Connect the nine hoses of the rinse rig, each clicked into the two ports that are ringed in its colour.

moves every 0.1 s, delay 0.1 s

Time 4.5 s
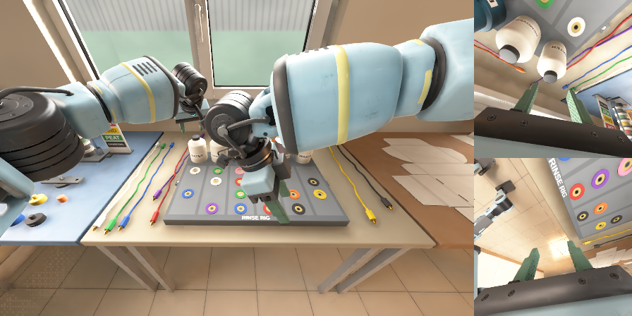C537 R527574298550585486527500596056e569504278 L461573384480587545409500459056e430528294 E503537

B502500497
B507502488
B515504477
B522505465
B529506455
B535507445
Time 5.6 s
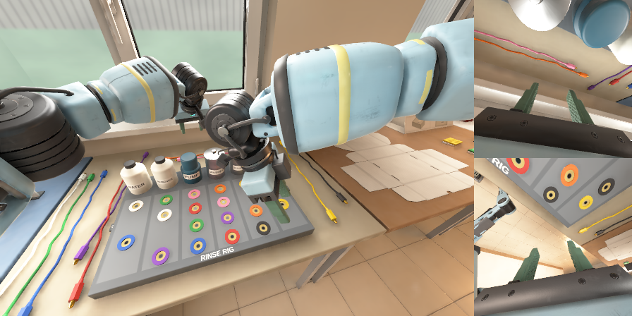C537 R527574298550585486527500596056e569504278 L461573384480587545409500459056e431528294 E503537

B549509422
B547508425
B544508430
B541508436
B536507443
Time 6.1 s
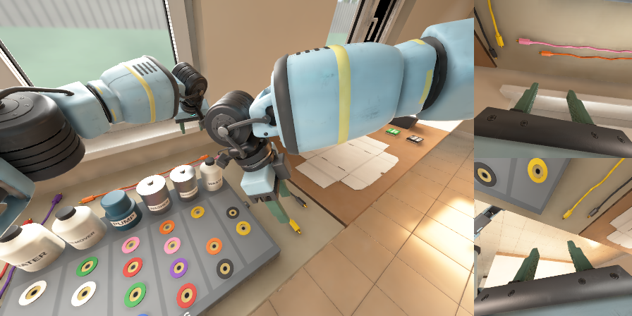C538 R527574298550585486527500596056e569504277 L461573384480587545409500459056e430528294 E503537

B530506452
B524505462
B517504473
B509502485
hold
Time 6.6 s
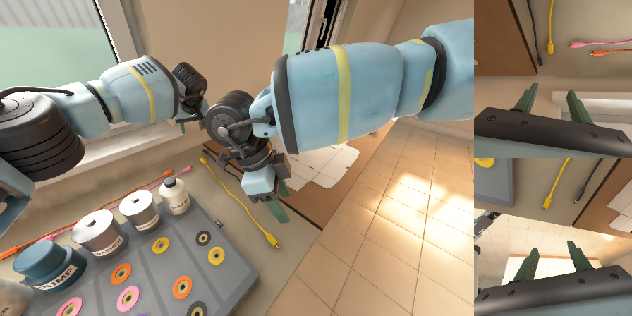C538 R527574298550585486527500596056e569504277 L461573384480587545409500458056e430528294 E503537

hold
hold
hold
hold
hold
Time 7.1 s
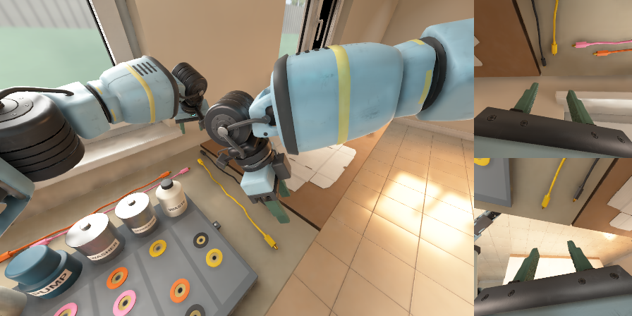C537 R527574298550585486527500596056e569504278 L461573384480587545409500459056e430528294 E503537

hold
E499505
E494521
E488539
E486545
E490533
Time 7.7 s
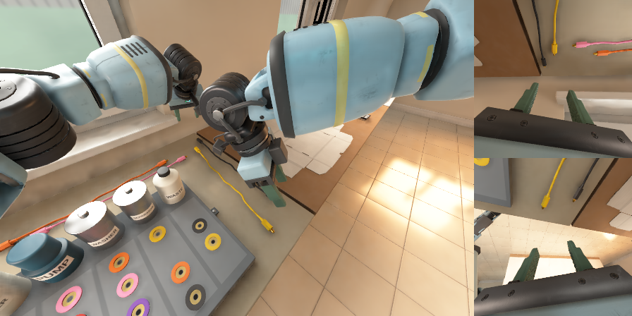C543 R525571299551585488524500597056e568502281 L457570384479587544410500456056e428525293 E502543

hold
hold
hold
hold
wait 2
R500502500500502499500 L500502501
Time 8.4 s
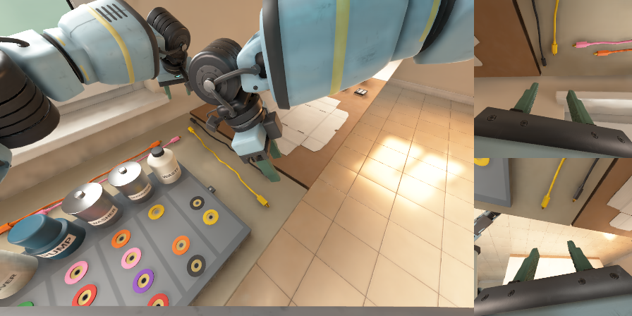C548 R523569301551585489522500598056e566500283 L453568383477587544411500454056e427523292 E500548

R499505500500505499500 L500505502501499501500
R499508501499509498500 L501508503502497501500
R499510501499512497500 L501511503503497502500
R499513501498515496500 L501514504504496502500
R498515502498517495500 L501515505504495502500
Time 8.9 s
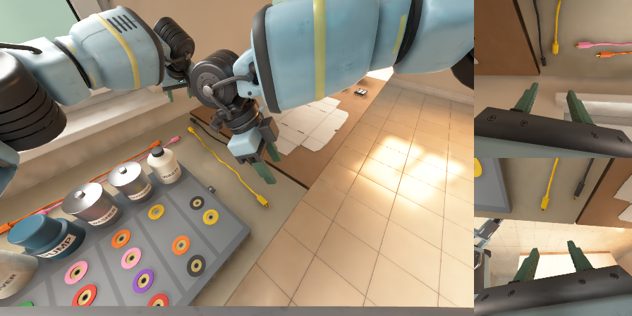C548 R523573301552583480536500593056e564503285 L453572385474585546413500450056e428525292 E500548

R499516502498518496500 L501516505504495503500
R500516501497518496500 L500517504504495503500
R500517501497518496500 L500517503504495503500
R499519501497517496500 L499518503504495503500
R499522501497515497500 L499523502503496502500
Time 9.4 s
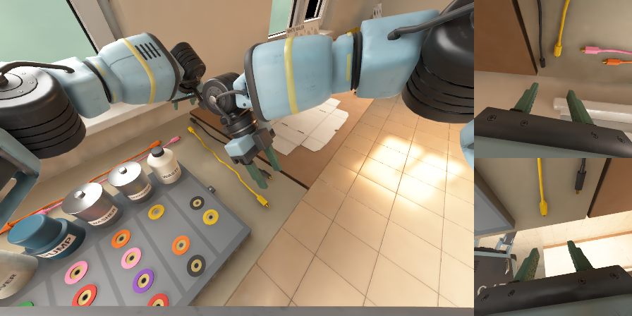C548 R522582302548577459565500576056e560512289 L453581387465580549419500442056e432530294 E500548

R500524501497513497500e497518505 L499525501503497502500
R500524501498509498500e495515504 L500525501502498501500
R499523501e497514503 L500523500501499501500
R500518500500501500500e499512503 L499518500
R500511500e500506501 L499511500
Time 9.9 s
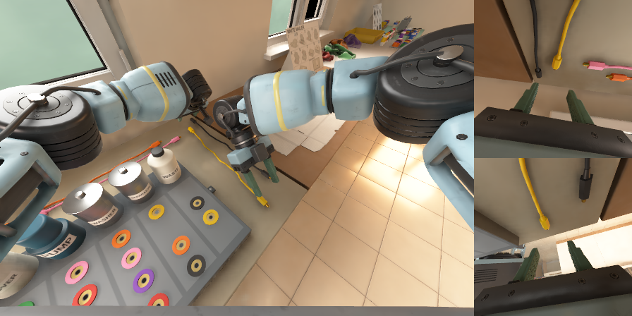C548 R522595302543574448577500564056e558522292 L453595387461577550421500438056e434537295 E500548

R500505500 L500506500
hold
hold
hold
R499505500500499500478 L502505499500500500478
R497511500 L504511497
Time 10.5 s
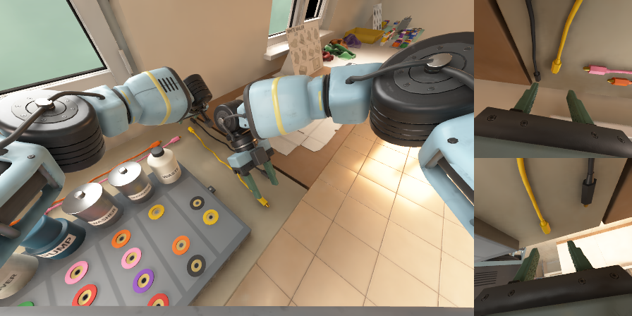C548 R522597302543574448577500564056e558523292 L453597387461577550421500438056e435539295 E500548

R496517500500498500500 L505518497500501500500
R496520500 L505520498
R497520500 L504521498500501500500
R498518500500499500500 L502518499
R499513500 L500514499
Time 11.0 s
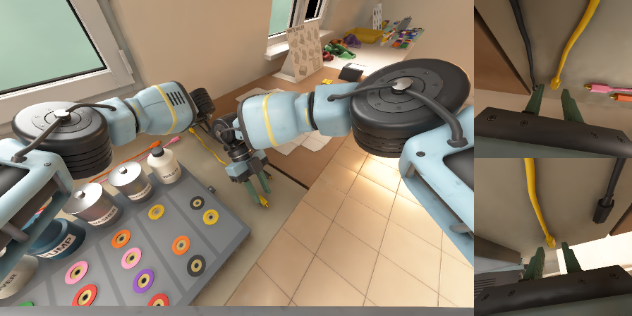C548 R520606302544574449575500566034e555529293 L455606386461577551420500439034e436543295 E500548

R500509500 L500510500
R500506500 L500506500
R500504500
hold
L500503500
R500503500501500500466 L500503500499500500466
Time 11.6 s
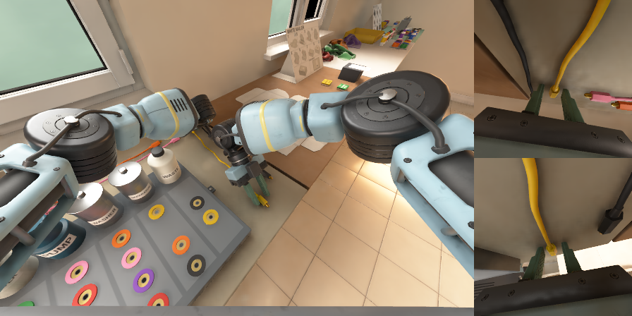C548 R520609302545574449575500566034e553533293 L455610386462577551420500439034e437546295 E500548

hold
hold
hold
hold
hold
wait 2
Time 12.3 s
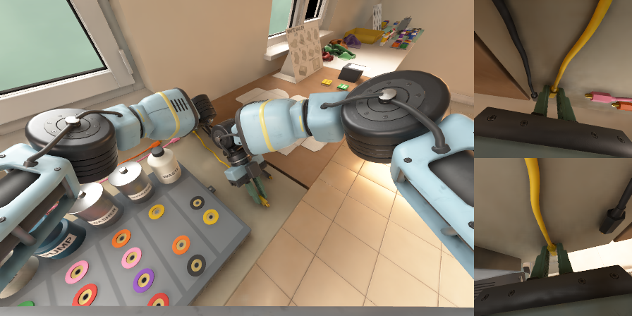C548 R519609302544574449575500566016e553532293 L455610386462577551420500440016e437546295 E500548

R501500501 L499496499
R501496501 L499488498
R500490500 L501475497
R499485499501500501500 L503466493499500499500
R498482498503500503500 L506460487497499497500
R497480498505500506500 L508457481494497495500
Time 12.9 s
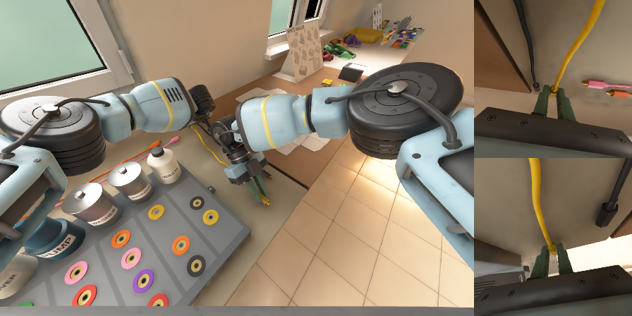C548 R519606302544575450575500566016e554529293 L456601384462578550420500440016e433539295 E500548

R498481497508499508500e518471495 L510459476491494492500
R500484496510498509500 L510464473489491491500
R500486495511497510500 L509469472489489490500
R501487496510497510500 L508473472490488490500
R502489496509497509500 L508477472491487490500
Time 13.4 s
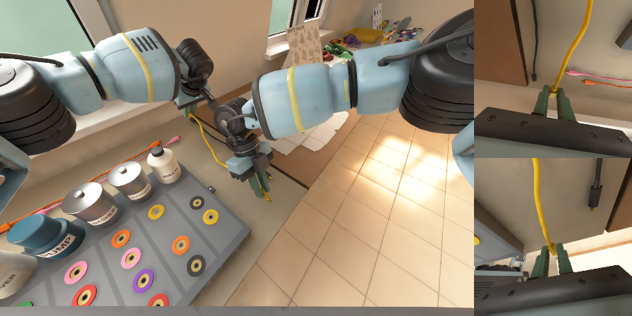C548 R519596300534587464573500568016e565515290 L460579371469589533428501430016e429526293 E500548

R501490495508498509500 L509479472492486490500
R501491494508497509500 L510481472492486490500
R502492494509497509500e525491493 L509482472493487490500
R501493494509497509500e527499495 L509484472493487489500
R501493494508497509500 L510486472494486489500
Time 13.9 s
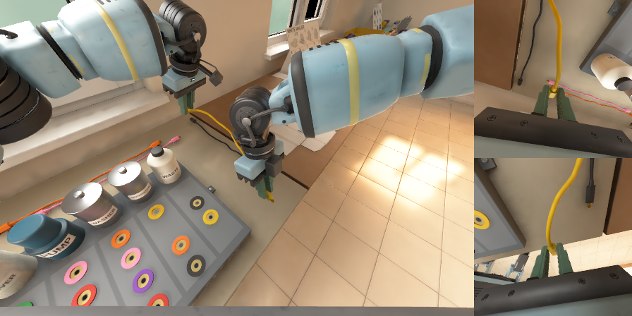C548 R520591297519596481569500572016e578507286 L465568356480597512448500415016e425521291 E500548

R501494494508497509500 L510488473494486489500
R500494495508497509500 L509488474495487488500
R500496495508497509500e522503494 L509490475496487488500
R500496496508497509500e524508495 L508492476496487488500
R500497498508497509500e523508494 L509494478497487488500e477499493
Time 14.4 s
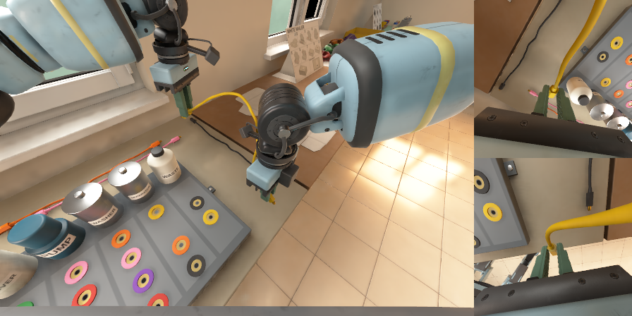C548 R520588295503600497565500576016e591506282 L470561341500600500471500404016e415520288 E500548

R499498499507497510500 L508496480498486488500
R498499499507497510500 L508497481498486487500
R497499501508497510500 L507498483499487487500
R497499503508497510500 L506500486500487487500
R497500504507497510500 L507501487500487487500
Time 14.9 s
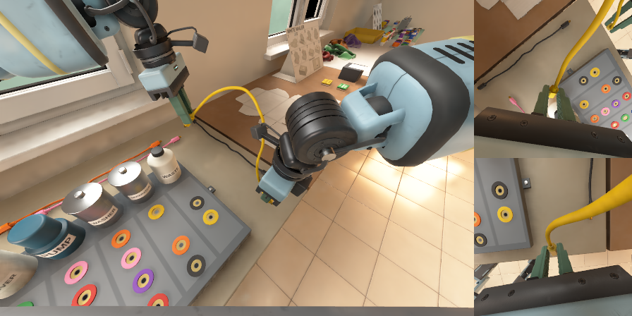C548 R519587294484598512560500580016e602509278 L474558330523597499497500400016e402521283 E500548

R496500506507497510500 L506503489500487488500
R496500507507497510500 L505504492502487488500
R495501507507497510500 L505506493503487488500
R495501507507497510500e512510495 L505507493503487488500
R495501507507497510500e512510495 L506509493503487488500
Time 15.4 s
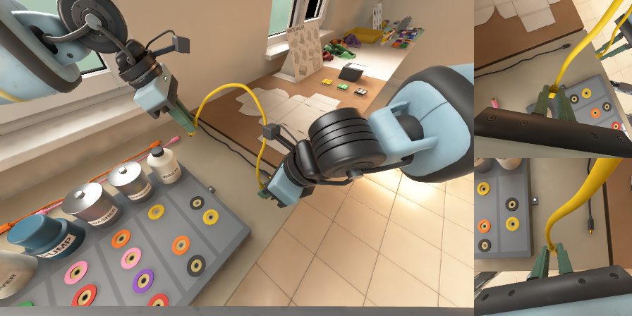C548 R517587297465591523556500583016e611515275 L477560325544589510522500402016e390527277 E500548

R495501508507497510500e513512495 L506510493504487488500
R494501507507497511500 L505512493505487488500
R494501506506497511500 L504513494505487489500
R495501506506498510500 L504512495505488490500
R496501506505498508500 L504512496505489491500
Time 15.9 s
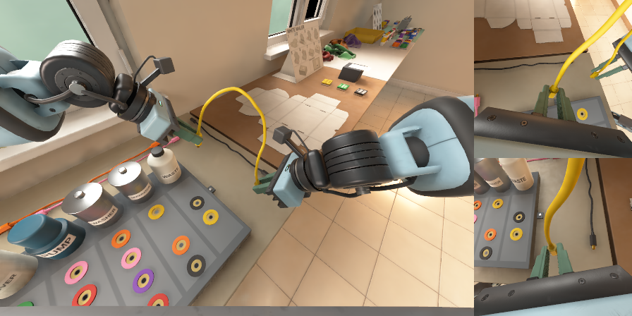C548 R514587301447579531551500586016e617522273 L480565321558576529545500411016e380534270 E500548

R496501505504498506500 L503511497504491493500
R496501504503498505500 L502509498503493496500
R498501503 L502507499502495497500
R499501502501499502500 L502505499502497498500
hold
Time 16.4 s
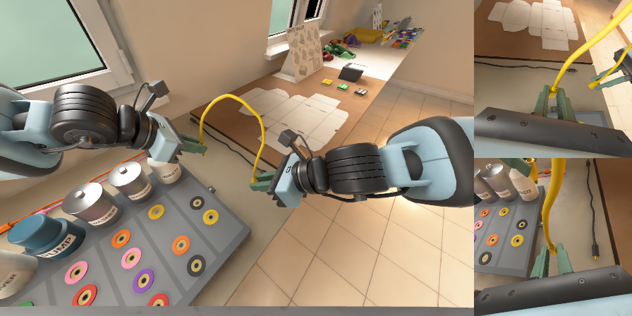C548 R512588303438570534548500588016e620529272 L482571320561567543558500419016e376538267 E500548

hold
hold
B500500501
B498497509
B494492523
B491487539
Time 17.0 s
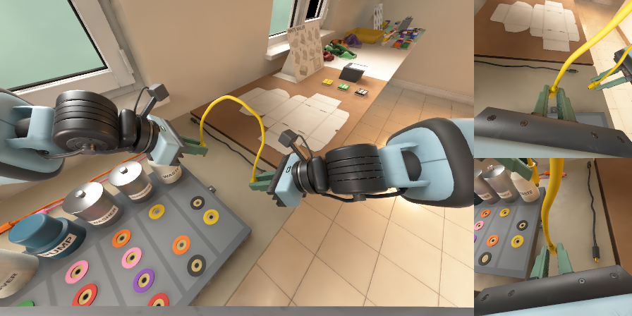C548 R512588304437570534548500588016e621529271 L482571319561566544559500419016e376539266 E500548

B488482552
B486479562
B485477568
B485476569
B485477566
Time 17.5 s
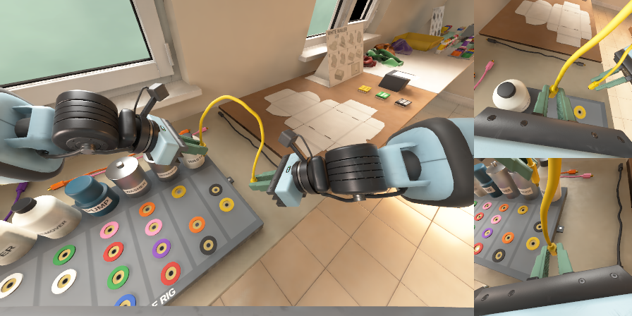C548 R512588304437570534548500588016e621529272 L482571319561566544559500419016e376539267 E500548

B487480559
B490484548
B493489534
B496495517
hold
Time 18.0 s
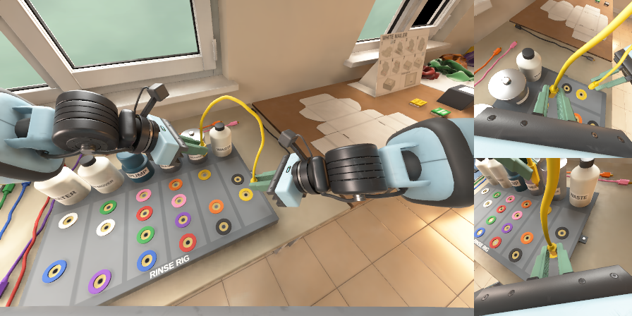C548 R512588304437569534548500588016e621529272 L482571319561566544559500419016e376539267 E500548

hold
hold
hold
hold
hold
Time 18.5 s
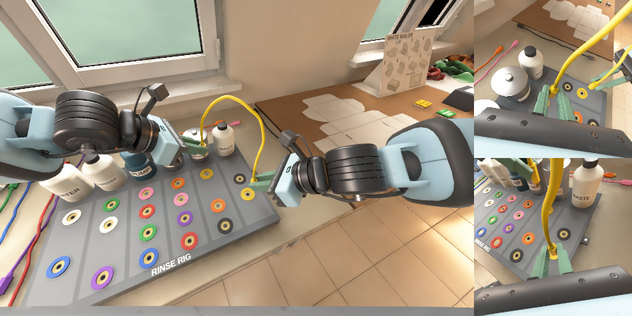C548 R512588304437569534548500588016e621529271 L482571319561566544559500419016e376539266 E500548

hold
R499500501500500501500 L500503500501498499500
R498501501501499502500 L500508500501497499500
R497502502 L499516500501495498500
R496503502501499501500 L498523501501494498500
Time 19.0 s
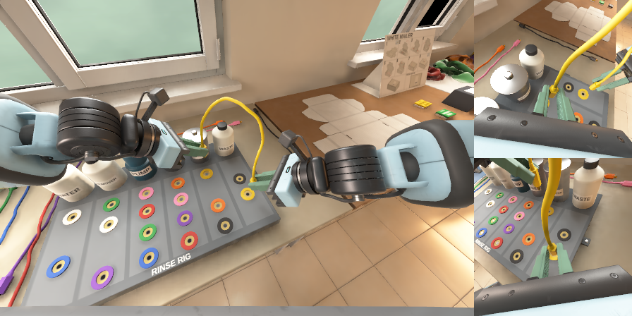C548 R511588304435568534547500588016e621530271 L482574320560565547562500421016e376540266 E500548

R496503500 L495527503501496499500
R498503499 L493527504
R499503499 L493524505
R499502500 L494519505e498505497
R500501500 L496513503
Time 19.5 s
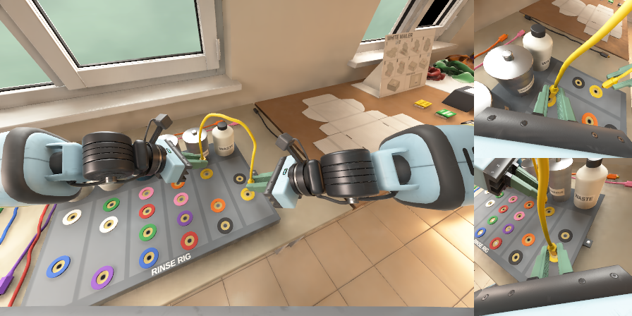C548 R510590304435568534546500589016e620532272 L479587322558564550565500424016e375548265 E500548

R500501500 L498507502
L499503501
hold
hold
R499503500 L502503499
R497506500 L504506499500500501500
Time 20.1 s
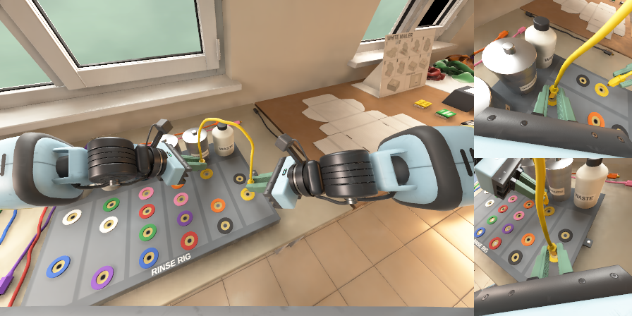C548 R510590304435568534547500589016e620533273 L478590322558564551566500424016e375549264 E500548

R497508500501500501500 L504508499
R498510500 L503508500
R499510500 L502508499
R499509500 L501508499
R499507500 L500507500
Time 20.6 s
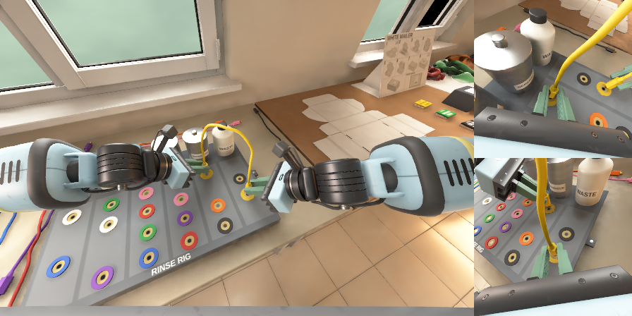C548 R509595304434567535546500589016e619537274 L480594322558564551566500424016e376552265 E500548

R500506500 L500505500
R500505500 L500504500
R500505500e499500501 L500505500
R501505500 L500505500
hold
